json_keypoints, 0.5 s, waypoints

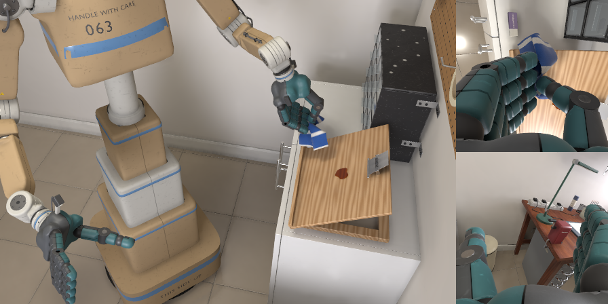R 543 -293 973, 92 39 -9, 40 -87 29, 156, tips 0 -96 181, 43 93 184, 14 93 184, -14 93 184, -43 93 184. L 409 459 982, 26 34 -90, 63 65 43, 0, tips 0 20 178, 43 -2 183, 14 -2 183, -14 -2 183, -43 -2 183. Camera 1192 -310 1920, -60 36 -71, 53 85 -1
{"right": {"points": [433.2, -339.9, 983.0, 507.6, -216.0, 947.1, 578.4, -369.2, 998.3], "thumb": [0.0, -95.8, 180.6], "index": [42.7, 92.9, 183.7], "middle": [14.2, 92.9, 183.7], "ring": [-14.2, 92.9, 183.7], "little": [-42.7, 92.9, 183.7]}, "left": {"points": [377.4, 418.1, 1090.4, 415.3, 465.4, 986.4, 402.8, 452.4, 977.8], "thumb": [0.0, 20.3, 178.2], "index": [42.7, -2.1, 182.6], "middle": [14.2, -2.2, 182.6], "ring": [-14.2, -2.2, 182.6], "little": [-42.7, -2.0, 182.6]}}

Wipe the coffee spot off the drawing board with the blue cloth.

{"right": {"points": [433.4, -341.2, 982.4, 507.7, -217.1, 946.7, 578.6, -370.3, 997.8]}, "left": {"points": [444.2, 319.3, 1072.8, 488.8, 368.6, 972.4, 476.4, 356.1, 962.8], "thumb": [0.0, -1.8, 168.2], "index": [42.7, 7.6, 178.3], "middle": [14.2, 7.5, 178.3], "ring": [-14.2, 7.5, 178.3], "little": [-42.7, 6.4, 178.1]}}
